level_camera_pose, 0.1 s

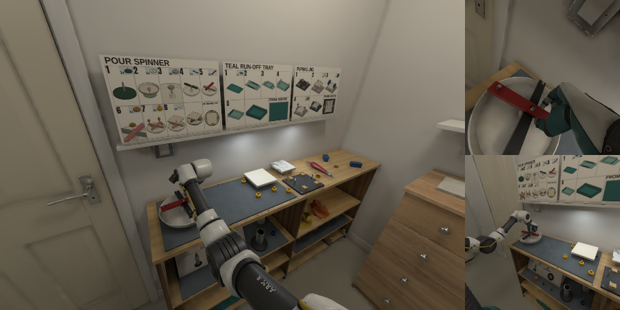R -194 524 613, -7 100 -7, -56 2 83, 8, tips 15 30 124, 15 63 125, 7 45 62, -10 43 56, -22 42 51. Base. Head -38 24. Camera 618, 1 44 90, 100 -2 0
R452631403493600493444502583008t500500500i500500500m500500500r500500500l500500500 B500500500 E500500

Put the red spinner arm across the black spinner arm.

R451631403494600493441502581000t504528489i505472488r500499500
